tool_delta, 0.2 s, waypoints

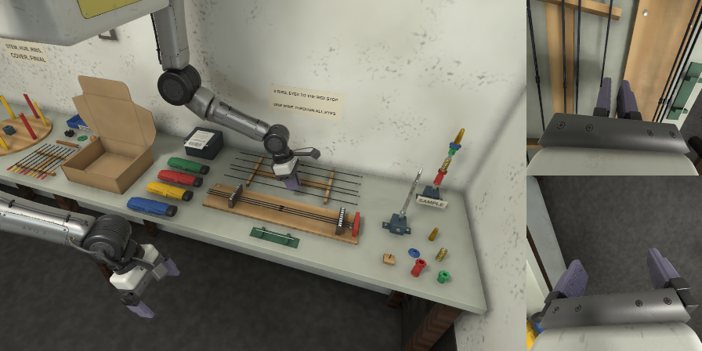R -238 644 356, 40 91 -14, -32 0 -95, 94. L 97 689 757, 33 93 -16, -33 -5 -94, 13. Base. Camera 742, 0 65 76, 100 1 0

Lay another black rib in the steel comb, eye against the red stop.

R500500500 L490483498506502501500
